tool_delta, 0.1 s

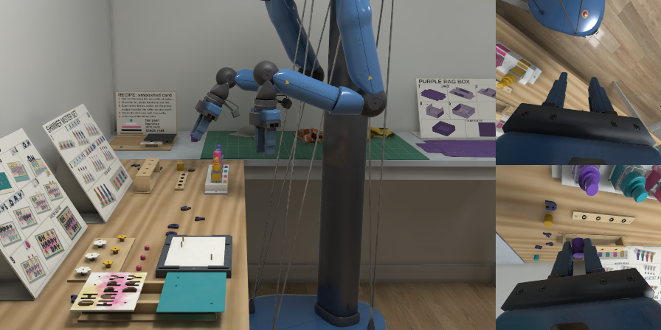R -176 395 2072, -47 87 -17, 35 0 -94, 23. L 53 377 1755, 0 100 0, 51 0 -86, 40. Base. Camera 536, 0 23 97, 100 -1 0

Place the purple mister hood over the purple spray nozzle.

R540518477500500500489 L500500500500500500500 B500500500
